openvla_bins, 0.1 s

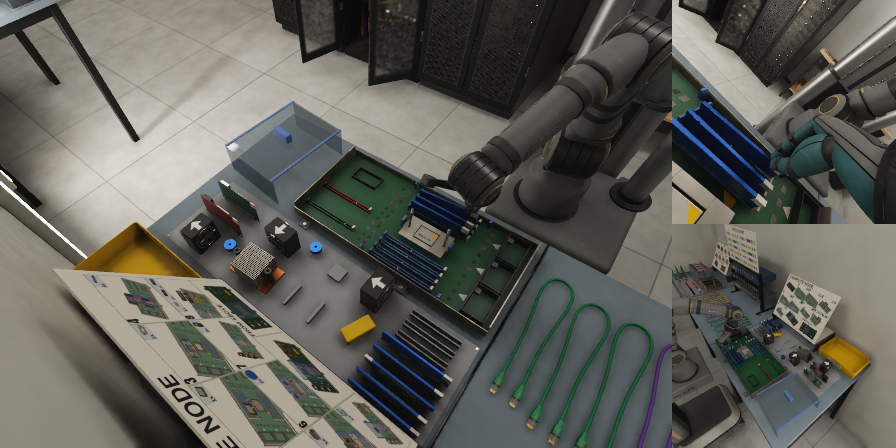R 274 -34 771, 5 58 81, 63 -65 42, 0, tips 13 34 105, 18 42 105, 4 39 103. Base. Camera 684, -5 -58 -81

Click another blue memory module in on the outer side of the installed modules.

128 129 130 128 128 128 1 128 129 128 128 127 128 128 128 128 128 128 128
